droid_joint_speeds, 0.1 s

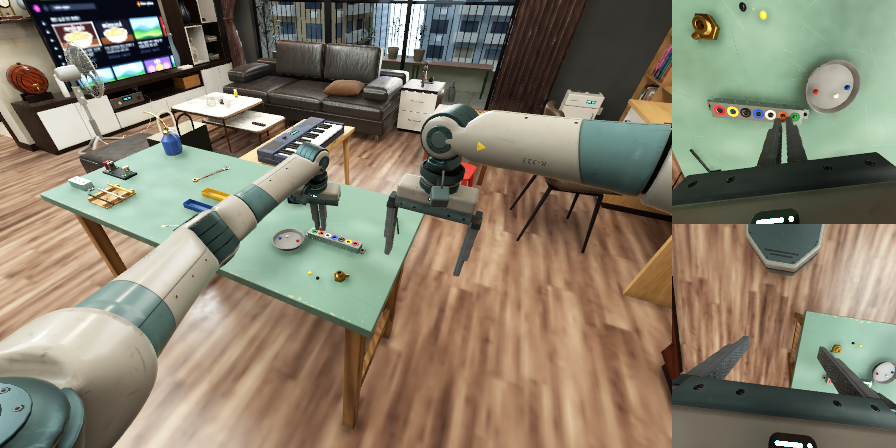R joints 101 4 -99 80 -77 84 -105, 616 82 1016, 0 0 -100, 0 100 0, 128. L joints 63 32 -45 57 49 -89 26, 803 420 852, 20 5 -98, -25 97 0, 9. Torso joints 709. Camera 135 40 1448, 71 35 -61, 44 -90 0

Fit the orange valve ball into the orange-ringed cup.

[0.00, 0.01, 0.00, 0.00, 0.00, 0.00, -0.01, 0.00, 0.00, -0.01, 0.00, -0.01, -0.01, 0.01, 0.00, 0.96, 0.000]
